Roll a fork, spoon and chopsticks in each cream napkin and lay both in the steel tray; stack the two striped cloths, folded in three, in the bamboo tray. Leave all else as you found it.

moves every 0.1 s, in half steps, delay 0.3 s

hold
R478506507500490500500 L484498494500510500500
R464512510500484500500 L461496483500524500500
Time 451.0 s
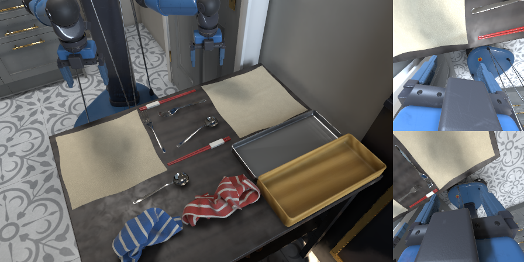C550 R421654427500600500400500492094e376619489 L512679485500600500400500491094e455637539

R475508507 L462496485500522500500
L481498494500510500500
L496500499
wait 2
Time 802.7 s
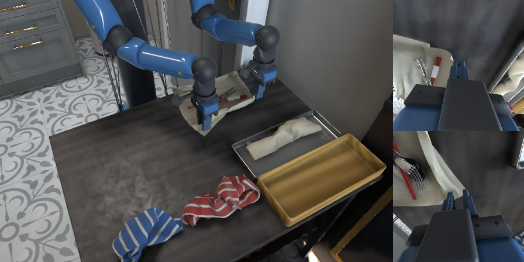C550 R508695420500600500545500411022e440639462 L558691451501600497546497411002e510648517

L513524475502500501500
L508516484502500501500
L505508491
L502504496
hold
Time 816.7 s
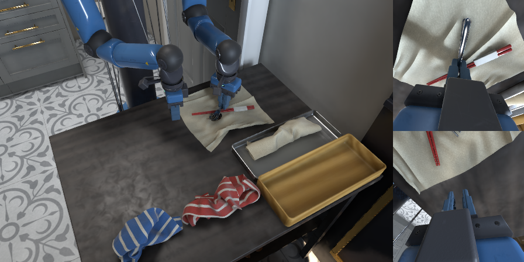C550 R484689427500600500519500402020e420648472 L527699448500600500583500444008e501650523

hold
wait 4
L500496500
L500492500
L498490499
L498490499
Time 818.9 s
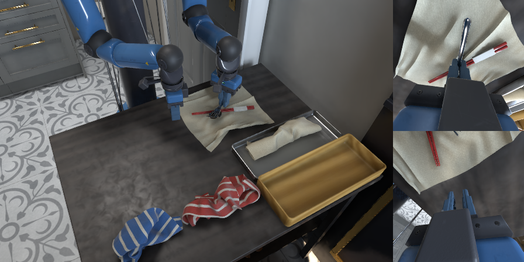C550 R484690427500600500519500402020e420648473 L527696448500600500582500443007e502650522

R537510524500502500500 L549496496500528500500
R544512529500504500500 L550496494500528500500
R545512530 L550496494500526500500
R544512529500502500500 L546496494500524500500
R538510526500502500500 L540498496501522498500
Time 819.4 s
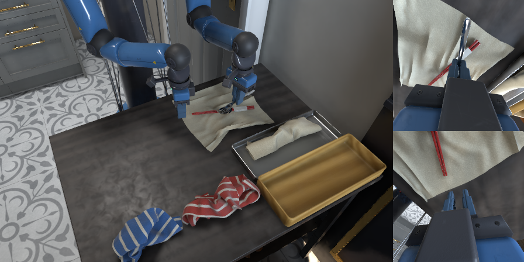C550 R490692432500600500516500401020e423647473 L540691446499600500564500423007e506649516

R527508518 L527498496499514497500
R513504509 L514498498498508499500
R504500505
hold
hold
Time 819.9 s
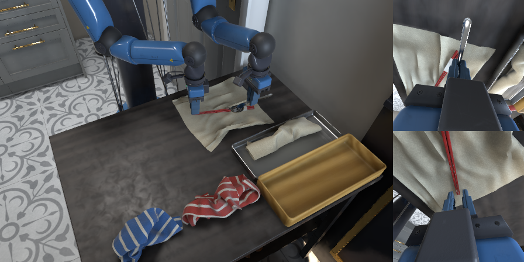C550 R501695439499600500514500401020e429646473 L552691444500600500547500412007e511647511

hold
R500510500501502498500
R503520499
R504520500
R504516500
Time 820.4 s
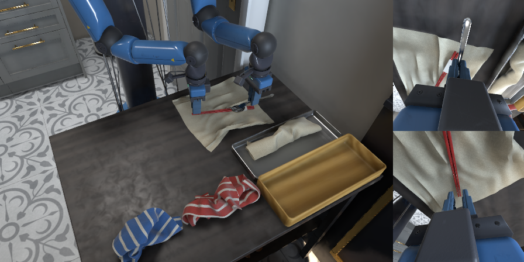C550 R501695440500600500514500401020e430646473 L552690444500600500545500411007e511647511

R503512499
R500506500500502500500
R500502500
hold
hold
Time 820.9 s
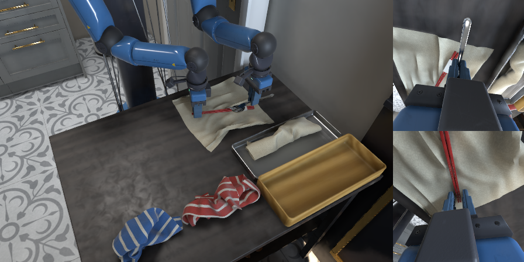C550 R502700440500600500513500401020e430645473 L552690444500600500545500411007e511647511

R500498500500500500494
hold
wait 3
R500500500498500499495
hold
R499500502500500500497
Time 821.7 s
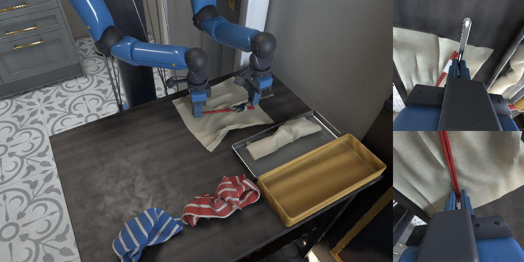C550 R502700440500600500512500401014e430645473 L552690444500600500545500411007e511647511

hold
hold
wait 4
R501492498500496500500
R503484495500494500500
R504486488500486500500
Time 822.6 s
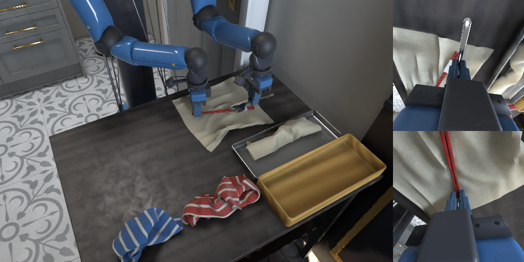C550 R502700440500600500512500401009e430646473 L552690444500600500545500411007e511647511

R505492482500480500500
R506496479500474500500
R506498479500472500500
R505500478500474500500
R506500480500476500500
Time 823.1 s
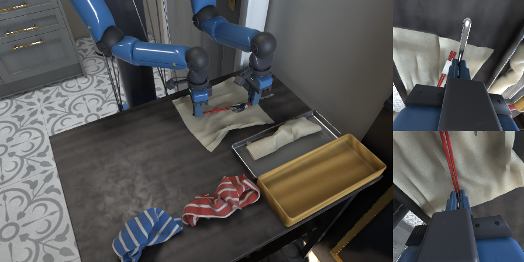C550 R503698437500600500525500403009e431645472 L552690444500600500545500411007e511647511

R504502488500484500500
R501506494500492500500
R499508497
R500508500
R499506502
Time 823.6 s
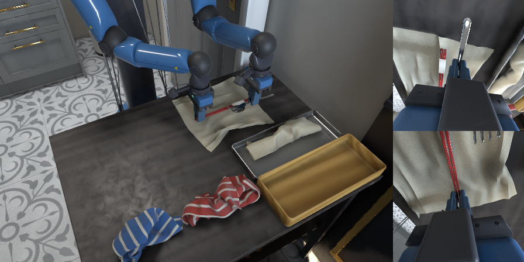C550 R505698432500600501544501410009e434643469 L552691444500600500545500411007e511647511

R500504500
hold
hold
hold
R499498502500500500509
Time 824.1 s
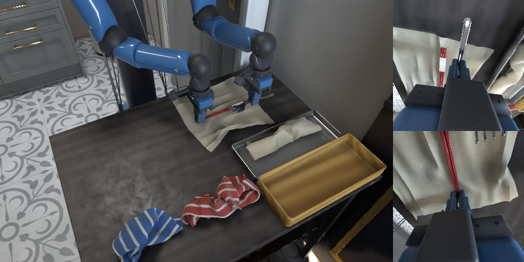C550 R505700432500600500545500410009e434643469 L552690444500600500545500411007e511647511

hold
hold
R500500500
hold
hold
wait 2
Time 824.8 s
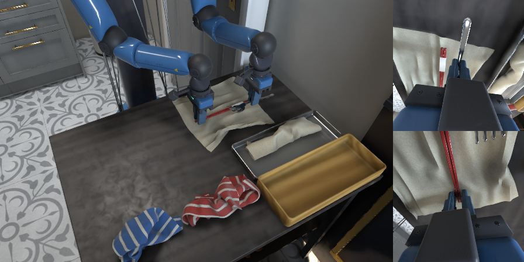C550 R505700432500600500544500410018e434643469 L552690444500600500545500411007e511647511

R498496499
R498492499
R496486495
R491478487501500498500
R487472473502498492500 L496498500
R484474461506498488500 L488500496
R483478449508500484503 L472502493502498501500
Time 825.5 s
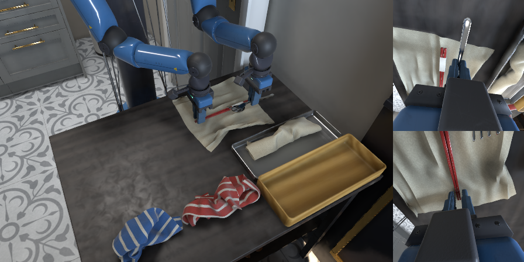C550 R504698431500600501545500410018e434643469 L552690444500600500545500411007e511647511

R486480439509500482500 L452504489
R487484437509500482504 L437508486500498500500
R489484438509498482500 L435514487500496500500
R493488443505498485500 L441516488
R503492445502500492500 L452514489499498502500
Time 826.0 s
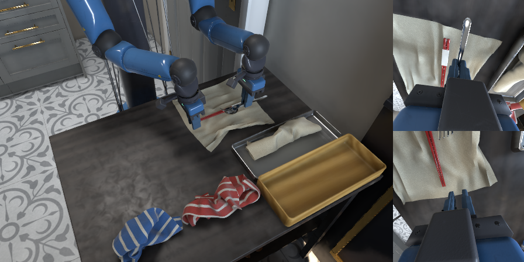C550 R500692418514599507545500411022e430643464 L544691442500600501546501411007e510647511

R508496450 L463514493
R511496456501500498500 L478514495500498500500
R508498466 L490512497
R504500479 L496508498
R502500492 L498508499
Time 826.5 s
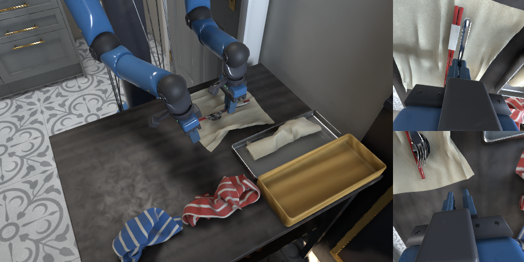C550 R500689402523597512546500411022e432640454 L531696439500600501548501413007e505648513

L499508502
L499506502
hold
L500500500
hold
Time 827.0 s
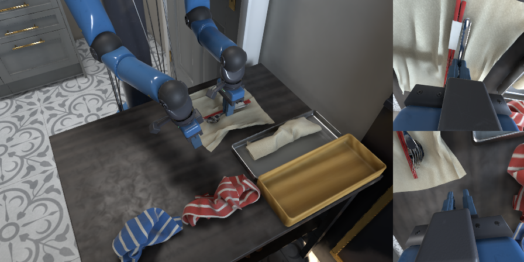C550 R501690399523597512546500411022e434637450 L530698439500600501549501413007e504648514

hold
R500498500
hold
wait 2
L500500500500500500509
R500500500
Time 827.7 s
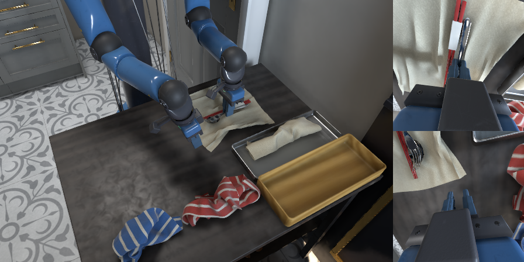C550 R501689399523597512546500411022e434637451 L530699439500600501549501413007e504648514

L500500500
hold
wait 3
L500500500
hold
L500496500
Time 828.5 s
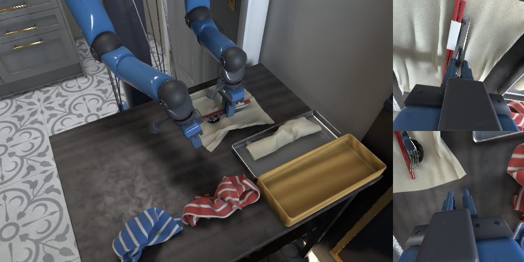C550 R501689398523597512546500411022e434637450 L530699439500600501549501413016e504648514

L502492501
L502486501
L506482501
L513480500
R502500501499500502500 L530480498500502500503
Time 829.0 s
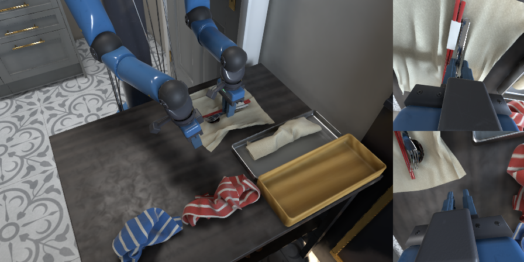C550 R501689398523597512546500411022e434637450 L530698439500600501549501413016e505648514

R505502503 L553484493500504500500
R514504507498500504500 L571488489498504499506
R526510511495500509500 L582490485498504499500
R535514515494502512500 L581496483500504500500
R539516520494502512500 L573506481
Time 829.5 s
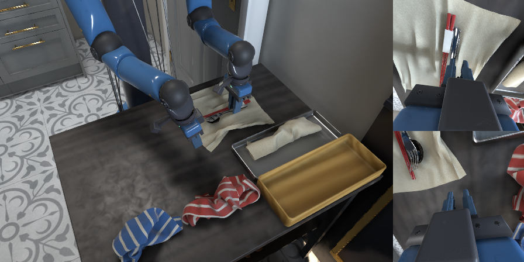C550 R502690399522597511546500411022e434637450 L537693438500600500548501412016e507647511

R540514518494500512500 L563512478
R537512516495500511500 L552512477
R528510512495500509500 L540510482
R516506508497500505500 L523506489
R506502505 L512502495
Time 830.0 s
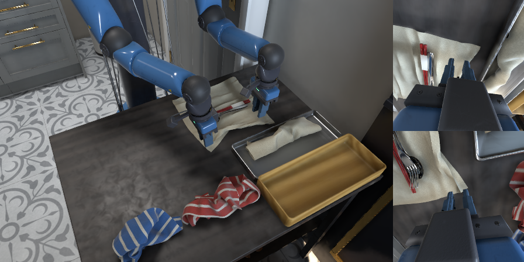C550 R511693403512599506545500411022e443633451 L558694433499600500545500411022e517642501

hold
hold
hold
R500500500499500502500
hold
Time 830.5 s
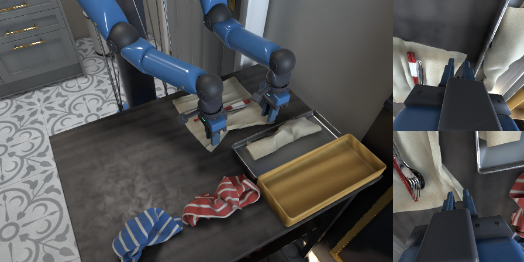C550 R515695405508600504545500411022e447630451 L564695430500600500546500411022e521639497

hold
R497504501499488502500 L496504503
R494510499495474504500 L495510504
R494514499495470504500 L496512503
R494514499495470504500 L496512503
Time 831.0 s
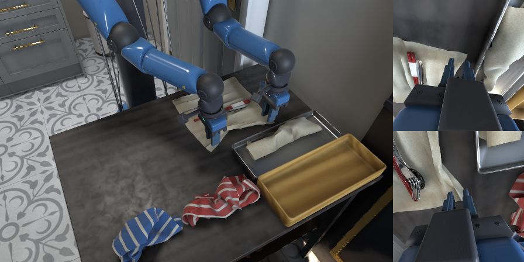C550 R515695405507600504545500411022e447630451 L564695430500600500546500411022e521640498

R494512499495472506500 L495512504
R496510500497476505500 L496510503
R497506501498484504500 L497506501
R498502499497490501500
L499500502
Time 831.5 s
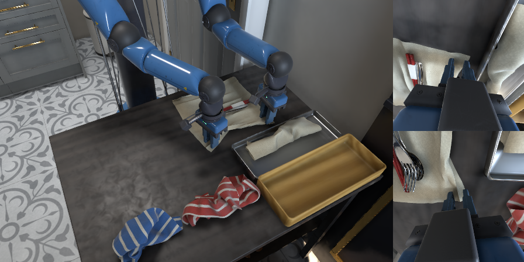C550 R513699404502600501567499426022e449630451 L563699431500600500546500411022e520640499

L499500502
hold
hold
hold
R500502500 L500502500
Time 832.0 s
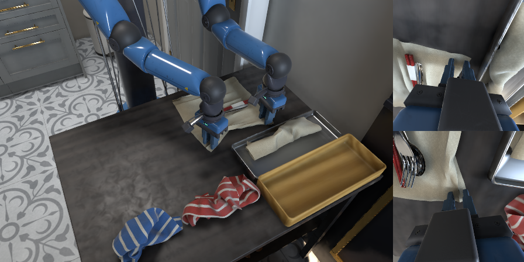C550 R513699404500600500573499432022e449629451 L563700431500600500546500411022e520641499

L500504500
L500504500
L500506500
R499500502 L500506500
R500502500500500500497 L499508502500502500497
R500504500
L499506502
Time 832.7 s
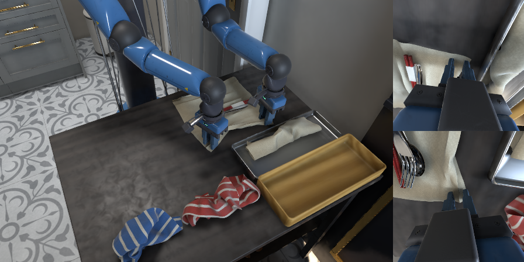C550 R513700404501600500573499432022e449629451 L563701431500600500546500411022e520640499

hold
L499506502500498500497
R500502500 L499508502500498500491
R500502500502500501497 L499508502502500501497
L498506504502500501505
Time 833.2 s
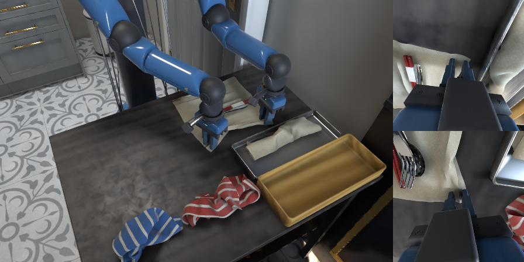C550 R513700404501600500573499432019e449629451 L563701431500600499545499411019e520641499

R501502498500500500497
hold
R500502500500500500497 L499508502502500501497
hold
hold
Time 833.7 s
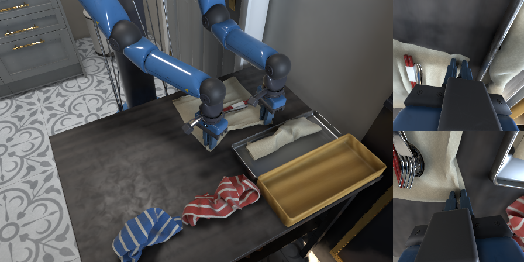C550 R513701404500600500573500432013e449629451 L563701431500600499545499411015e520641499

L499506502500500500497
hold
L499508502502500501503
R500502500500500500497 L499508502502500501497
hold
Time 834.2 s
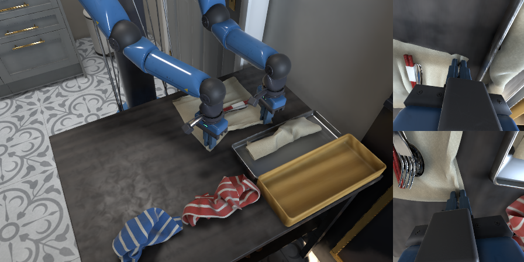C550 R513701404500600500573500432010e449629451 L563701431500600499545499411008e520641499

hold
R502502501500500500507 L499508502500500500497
hold
R501504498 L499506502502500501506
hold
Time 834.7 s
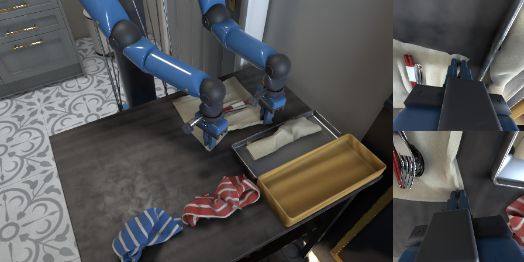C550 R513701404500600500573500432003e449629451 L563701431500600499546499411010e520641499

R500502500 L500508500
R500502500500500500497 L500508500500500500497
hold
hold
R501504498500500500507 L500506500
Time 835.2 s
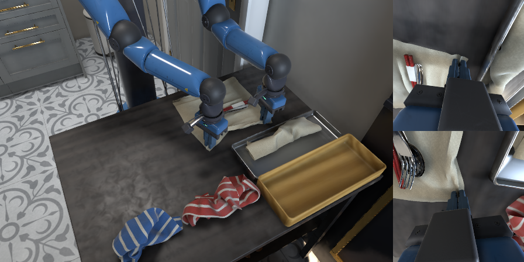C550 R513701405500600500573500432007e449629451 L562701431500600499545499411007e520641499

R501504498500500500497 L499506502
hold
R500502500 L499508502
R500502500500500500507
hold
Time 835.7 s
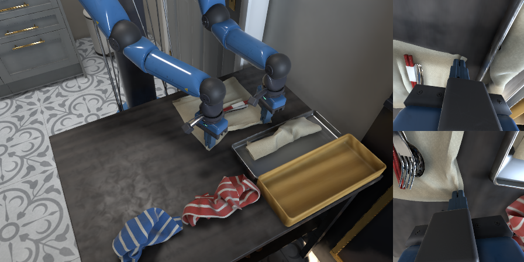C550 R513701405500600500573500432003e449629451 L563701431500600499545499411002e520641499

R501502498500500500507
hold
hold
hold
hold
R499488497504512497500 L502494501
